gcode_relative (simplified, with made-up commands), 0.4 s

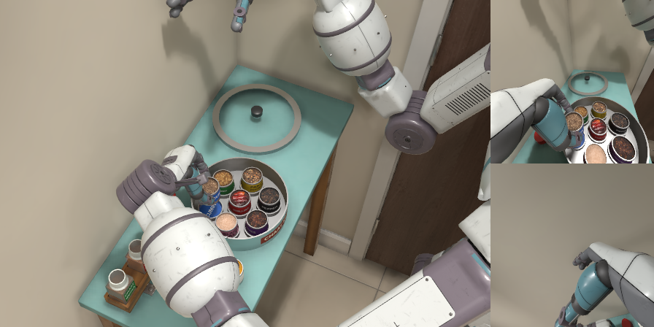R 655 -45 468, 18 98 -9, 98 -19 -11, 119, tips 21 -14 152, 30 130 154, 6 130 155. L 614 97 108, -37 -22 -90, -49 87 -1, 27, tips 22 -25 153, 22 -90 154, 9 -56 79. Camera 261 769 1248, 21 -54 -81, -93 -36 0

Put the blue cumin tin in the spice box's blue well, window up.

T1 G91 G1 X0.0 Y-0.1 Z0.0
T2 G91 G1 X-0.7 Y-0.1 Z-39.9 A0.0 B0.0 C0.0 S11.5
